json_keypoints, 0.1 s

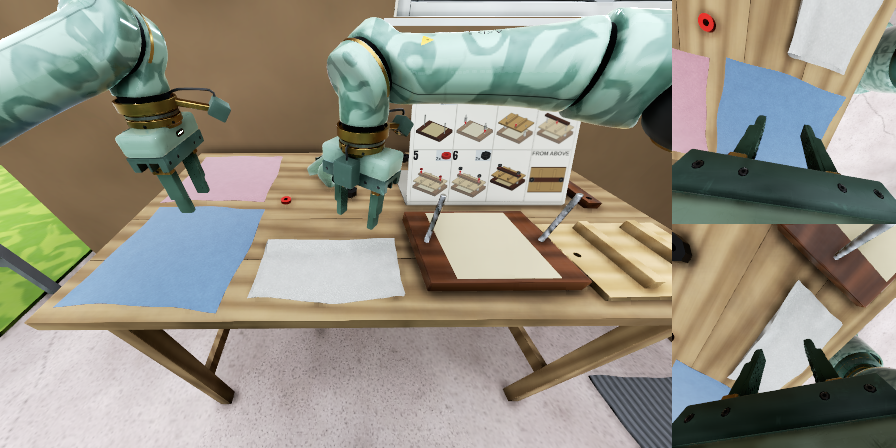R 553 -56 112, 0 -1 -100, -66 -75 1, 54. L 584 226 140, 0 0 -100, -100 3 0, 49. Base. Head -3 41. Camera 247 -4 360, 75 -4 -66, -5 -100 0
{"right": {"points": [553.3, -55.3, 232.4, 578.0, -28.4, 112.2, 528.6, -83.9, 112.6]}, "left": {"points": [583.7, 225.5, 260.1, 548.9, 226.5, 140.2, 618.1, 224.8, 140.1]}, "base": [0.0, 0.0, 0.000], "head": [-0.050, 0.721]}

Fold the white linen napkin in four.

{"right": {"points": [549.6, -45.2, 223.7, 570.2, -14.1, 103.8, 529.0, -75.9, 103.7]}, "left": {"points": [583.6, 225.4, 260.1, 548.8, 226.5, 140.2, 618.1, 224.7, 140.1]}}
